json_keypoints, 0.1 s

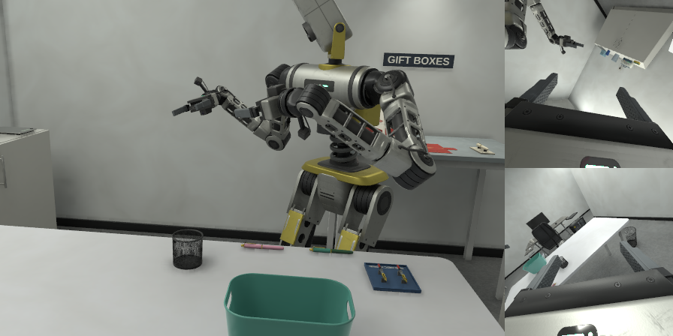R 285 -471 326, 94 26 -20, 20 -94 -28, 110. L 409 46 400, -9 -98 -16, 96 -5 -26, 110. Base. Camera 1190 902 528, -65 -72 -25, -75 66 3
{"right": {"points": [171.3, -502.9, 349.2, 271.4, -410.3, 343.8, 297.8, -532.2, 307.3]}, "left": {"points": [420.4, 164.4, 419.0, 472.0, 43.2, 383.2, 346.7, 49.6, 417.1]}, "base": [0.0, 0.0, 0.000]}

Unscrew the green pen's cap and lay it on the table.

{"right": {"points": [169.9, -502.8, 349.5, 270.1, -410.2, 344.3, 296.5, -532.2, 307.8]}, "left": {"points": [418.9, 164.5, 419.7, 470.7, 43.4, 384.0, 345.3, 49.5, 417.6]}, "base": [-1.9, 0.0, 0.022]}
